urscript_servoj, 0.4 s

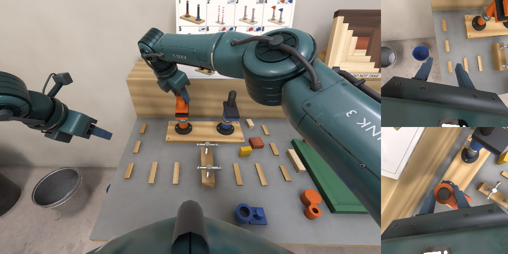R joints 103 -16 -116 38 -83 86 98, 603 30 180, 28 -30 -91, -72 -69 0, 42. L joints 103 78 -100 133 -104 66 38, 421 259 182, 47 -18 -87, -35 -94 0, 56. Torso joints 369. Base. Head 0 44. Camera 112 0 501, 72 0 -69, 0 -100 0
servoj([1.7909, -0.2852, -2.0222, 0.6663, -1.4537, 1.4933, 1.7153]) # right
rq_move(157) # right
servoj([1.8023, 1.3590, -1.7490, 2.3138, -1.8123, 1.1455, 0.6633]) # left
rq_move(125) # left
set_torso([0.369])
set_base([0.000, 0.000, 0.0000])
set_head([-0.0012, 0.7669])

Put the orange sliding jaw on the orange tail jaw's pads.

servoj([1.7797, -0.2762, -2.0282, 0.6900, -1.4620, 1.4745, 1.7268]) # right
rq_move(115) # right
set_base([0.000, 0.000, 0.0001])
